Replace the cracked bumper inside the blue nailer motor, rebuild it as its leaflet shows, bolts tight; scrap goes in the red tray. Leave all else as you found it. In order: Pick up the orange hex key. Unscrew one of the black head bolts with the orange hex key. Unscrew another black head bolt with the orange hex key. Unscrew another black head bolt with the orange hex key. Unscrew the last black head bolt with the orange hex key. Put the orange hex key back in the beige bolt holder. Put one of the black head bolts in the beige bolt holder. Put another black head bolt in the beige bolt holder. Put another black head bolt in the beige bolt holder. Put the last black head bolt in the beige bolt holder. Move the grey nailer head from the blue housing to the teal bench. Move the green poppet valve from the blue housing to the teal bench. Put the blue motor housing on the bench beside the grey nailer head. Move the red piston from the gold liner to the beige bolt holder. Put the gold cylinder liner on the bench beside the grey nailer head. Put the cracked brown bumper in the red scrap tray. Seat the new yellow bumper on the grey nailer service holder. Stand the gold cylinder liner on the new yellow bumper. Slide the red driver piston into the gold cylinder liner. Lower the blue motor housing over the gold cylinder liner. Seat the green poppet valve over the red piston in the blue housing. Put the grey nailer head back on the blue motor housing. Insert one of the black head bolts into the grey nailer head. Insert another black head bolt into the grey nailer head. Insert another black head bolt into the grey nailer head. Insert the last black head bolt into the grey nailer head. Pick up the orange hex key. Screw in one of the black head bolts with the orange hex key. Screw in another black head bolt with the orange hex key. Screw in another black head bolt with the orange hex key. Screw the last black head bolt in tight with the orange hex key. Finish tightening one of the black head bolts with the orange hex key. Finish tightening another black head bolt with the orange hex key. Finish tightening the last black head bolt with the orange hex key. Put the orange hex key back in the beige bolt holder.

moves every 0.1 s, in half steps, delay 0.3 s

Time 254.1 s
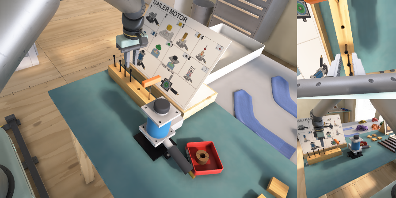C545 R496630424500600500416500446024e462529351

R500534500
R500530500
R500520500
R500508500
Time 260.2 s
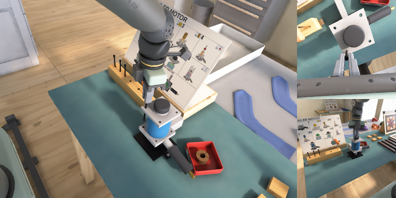C545 R510614359500600499530500405008e458504306

R500508500500532500500
R500504500500562500500
R500504500500574500500
R500504500500576500500
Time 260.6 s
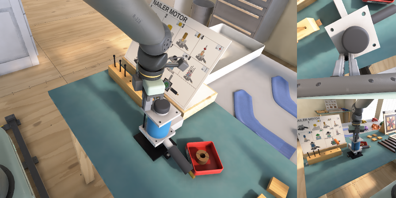C545 R511621359500600500529500404009e462506308

R500504500500578500500
R500502502500574500500
R500496502500546500500
R500490502e496496496
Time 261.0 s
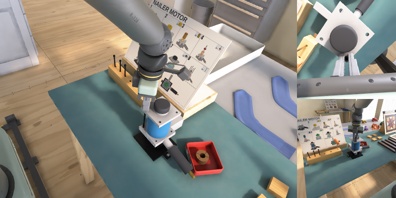C545 R511621359500600500479500402008e459505311

Re500496492
hold
hold
R500500500
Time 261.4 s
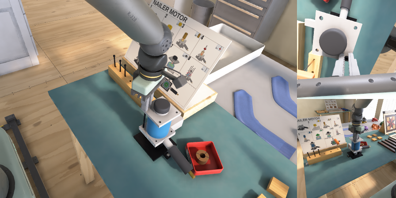C545 R511621359499600500447499415008e458505313

hold
hold
hold
R500500500500500500513
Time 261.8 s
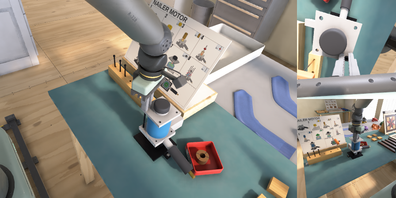C545 R511621359500600500447500415008e458505312

hold
hold
hold
R498498500
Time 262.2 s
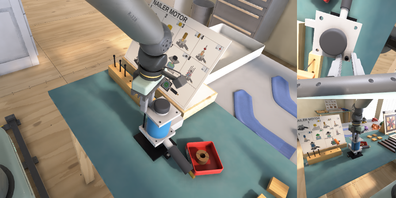C545 R511621359500600500447500415021e458505312

R500484500
R500466502
R500446504
R496436508500500500503
R491452532500496500500
R483484558500492500500
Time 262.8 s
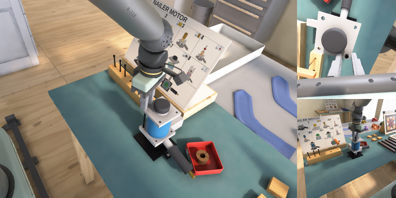C545 R511617359500600500447500415021e456504311

R480508583500488500500
R474520595500488500500
R473526599500486500500
R473528601500486500500
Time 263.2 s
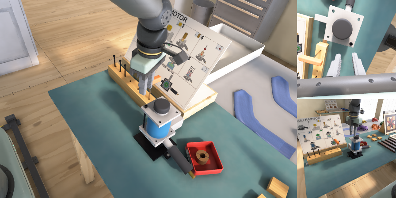C545 R509608366500600500450500414024e453502312

R473526599500486500500
R473526599500486500500
R473526599502486500500e521542557
R473526601502486500500e520546560
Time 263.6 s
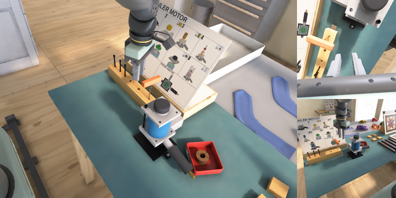C545 R503613387500600500459499409024e458508324

R475526601502486500500e512550564
R473526599500488498500e506554568
R474530591500488500500
R478536579502488500500
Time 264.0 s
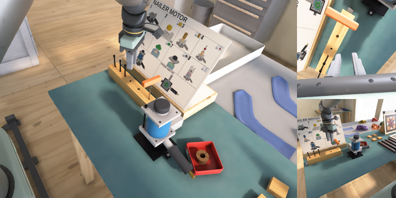C545 R496618409499600500469499405024e462518337

R487536552
R495532522
R500520504500498500500
R500508500
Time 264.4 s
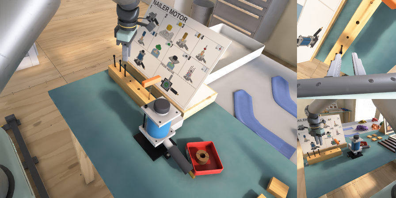C545 R491625429500600500478499403024e463530351

hold
hold
R500508500
R498518500500500498500
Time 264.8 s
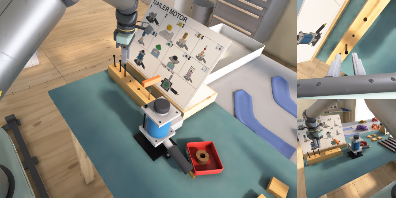C545 R490630432500600500479499402024e463533354

R498528500
R498534500
R500530500
R500518500
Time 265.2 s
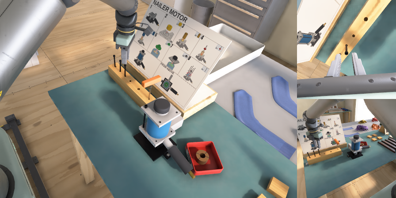C545 R490632432500600500479500402024e463534355

R500508500
hold
hold
R500500500500500500475
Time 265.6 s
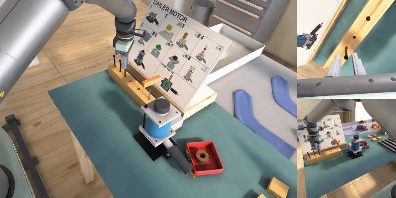C545 R489638432501600500479500402024e464536356

hold
hold
hold
R500492500
